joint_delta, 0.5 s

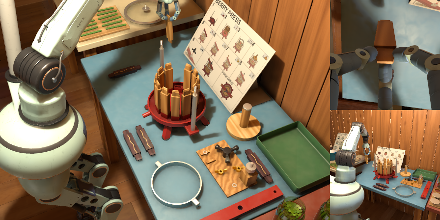R joints -28 43 62 -4 66 137, 548 294 189, 0 1 -100, -31 -95 -1, 16, tips 0 -20 146, 16 11 146, -8 5 142. Torso joints 253. Base. Camera -53 -998 1136, 28 62 -73, 91 -42 -1

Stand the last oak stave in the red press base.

R584358719508419243485t500507497i493490496m500500500 B500500500
